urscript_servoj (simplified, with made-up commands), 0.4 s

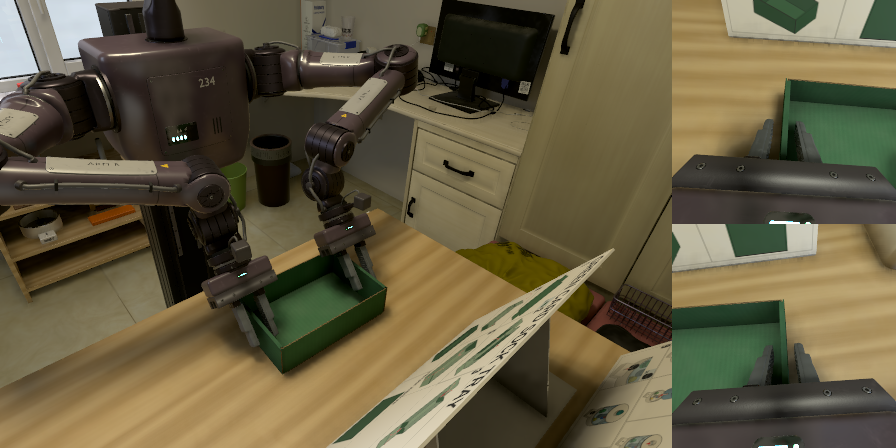R joints 95 35 -107 117 -69 -43 169, 521 -101 839, 64 -1 -77, -1 -100 0, 26. L joints 98 41 -111 118 -60 -40 160, 530 125 841, 64 -2 -77, -3 -100 0, 28. Torso joints 630. Base. Camera 962 -339 1395, -62 55 -56, 65 76 3
right: servoj([1.6550, 0.6071, -1.8631, 2.0430, -1.1978, -0.7421, 2.9494])
right: rq_move(194)
left: servoj([1.7165, 0.7104, -1.9368, 2.0647, -1.0545, -0.6994, 2.7864])
left: rq_move(191)
set_torso([0.630])
set_base([0.000, 0.000, 0.0000])

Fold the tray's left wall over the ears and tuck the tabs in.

right: servoj([1.7763, 0.6024, -1.7902, 2.0419, -1.3241, -0.5071, 3.0007])
right: rq_move(140)
left: servoj([1.8328, 0.7089, -1.8607, 2.0685, -1.2020, -0.4813, 2.8430])
left: rq_move(140)
set_torso([0.631])
set_base([0.000, 0.000, -0.0001])
